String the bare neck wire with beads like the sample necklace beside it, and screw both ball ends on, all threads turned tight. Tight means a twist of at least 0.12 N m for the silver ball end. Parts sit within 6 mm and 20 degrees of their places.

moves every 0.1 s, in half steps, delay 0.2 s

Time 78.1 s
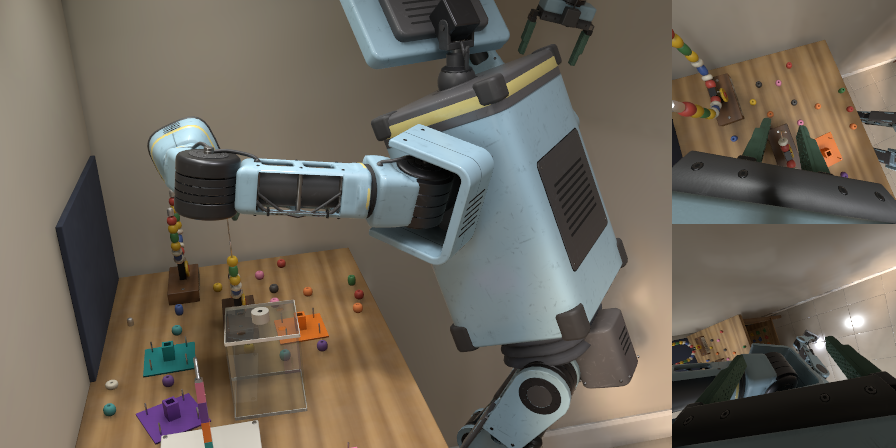C522 R614571664472594519596527508110e554528663 L434631611518587547593500464037e448581512

L416562498500484500500e492522523
L429578498499484502500
L439586498499484502500
L450594497499486502500
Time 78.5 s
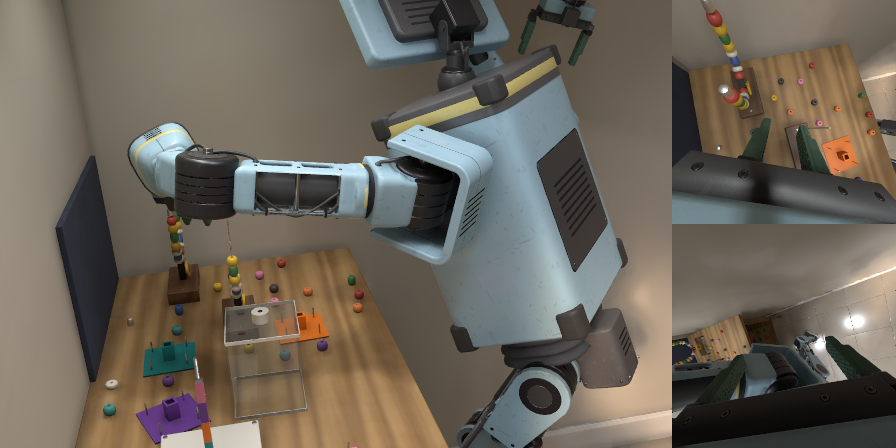C522 R614571664472594519596527508110e554529663 L417640611513587548597500475037e446587517

L458596498500484500500
L466600499500484500500
L475602500501484503500
L484590499501488503500
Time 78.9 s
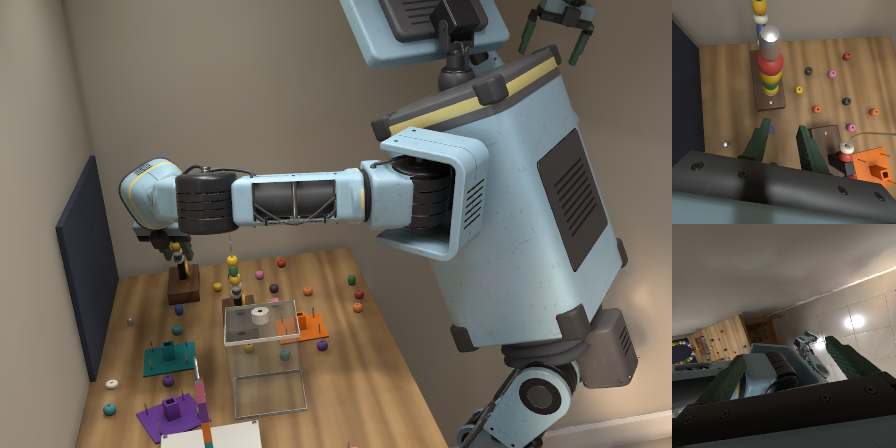C522 R614571664472594519596527508110e554529663 L406661611507587549599499486037e445597522

L492566499500490500500
L498540499
L500516500
L500502500
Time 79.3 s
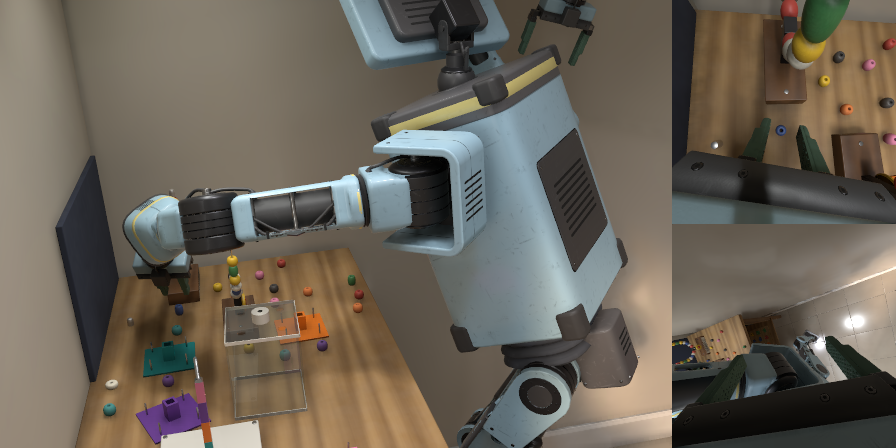C522 R614571664472594519596527508110e554529663 L403678611503587550600500495037e445605524

hold
hold
L502518501
L501534503
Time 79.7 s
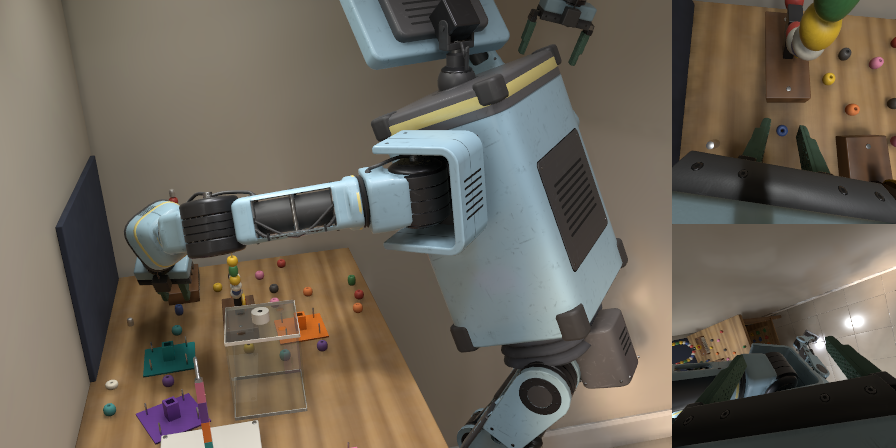C522 R614571664472594519596527508110e554529663 L403679611503587550600500495037e445605524

L499538502500498500500
L497530501
L501520498499500502500
hold
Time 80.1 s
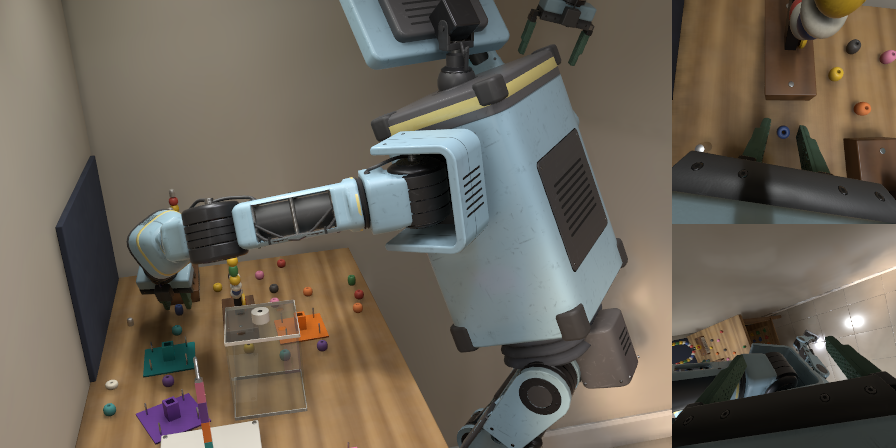C522 R614571664472594519596527508110e554529663 L403687611502587550600500495037e446609526

hold
hold
L500500500500500500463
hold
hold
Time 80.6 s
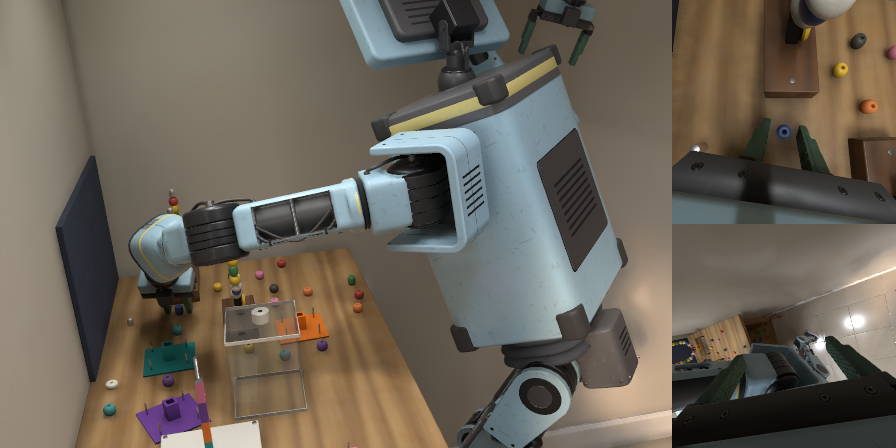C522 R614571664472594519596527508110e554529663 L404687611502587550600501495036e446609526

hold
L500494500
L503470499500506500500
L508440494500510500500
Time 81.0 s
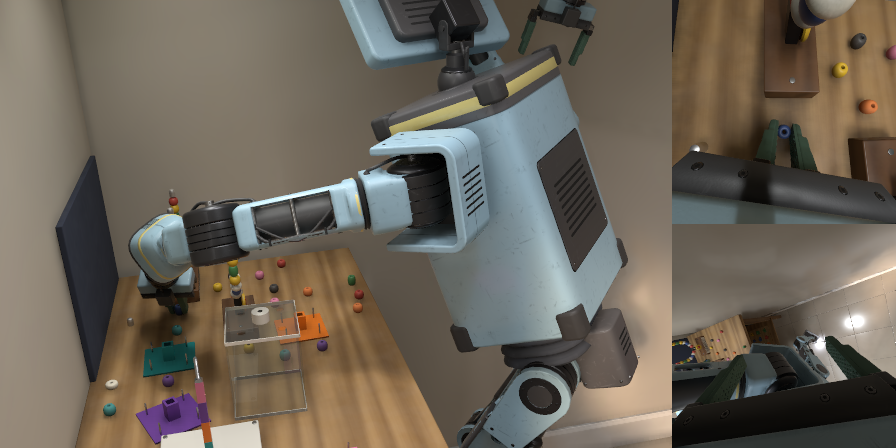C522 R614571664472594519596527508110e554529663 L404687611502587550600501495017e446609526

L516414491501514498500
L523400489501518498500
L527396488500520500500
L534396488500520500500e504444472
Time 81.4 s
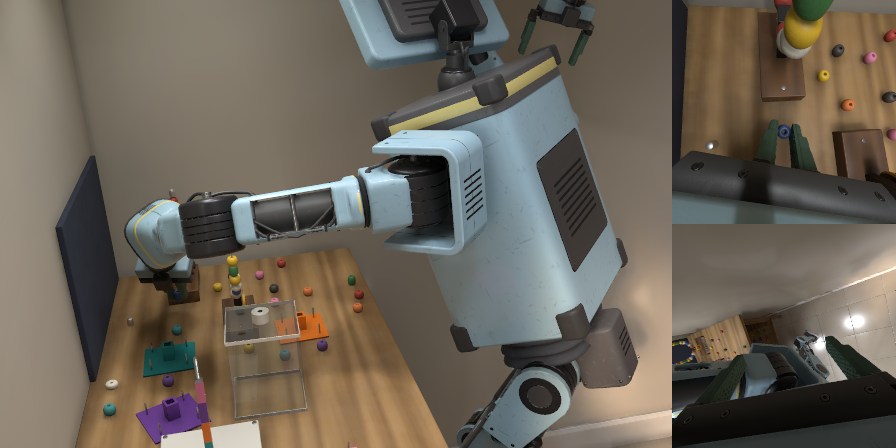C522 R614571664472594519596527508110e554529663 L406673609506587550599501487017e445601520

L539398490499518497500
L543400492499518497500
L553406495501520498500
L562410498500520500500
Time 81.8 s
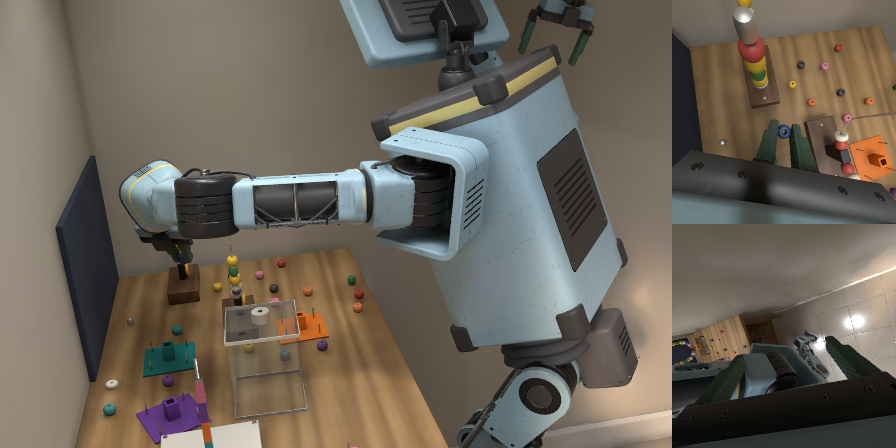C522 R614571664472594519596527508110e554528663 L414650607513587548596500473017e447589514

L574422507500518500500
L581440517501518498500
L569470522501516498500
L547496523500510500500
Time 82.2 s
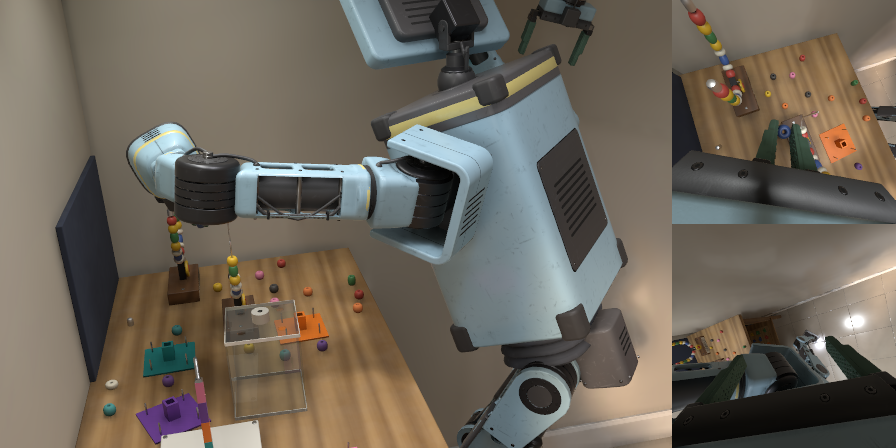C522 R614571664472594519596527508110e554528663 L428631607520587546591501460017e448582511

L523504514500504500500
L507502505
hold
hold
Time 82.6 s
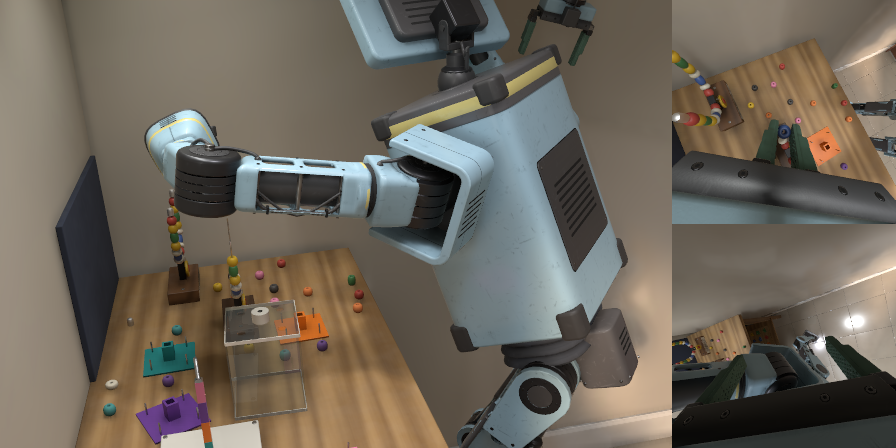C522 R614571664472594519596527508110e554529663 L437630611523587544589500454017e448582512

L500508500
L498516499
L498520499500502500500
L498524499
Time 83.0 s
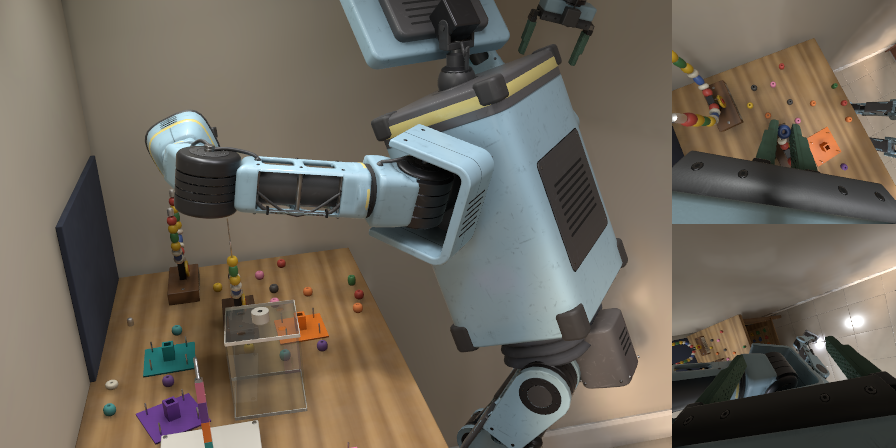C522 R614571664472594519596527508110e554528663 L437631611523587544589500454017e448582512

L500532500
L500536500
L500524500
hold
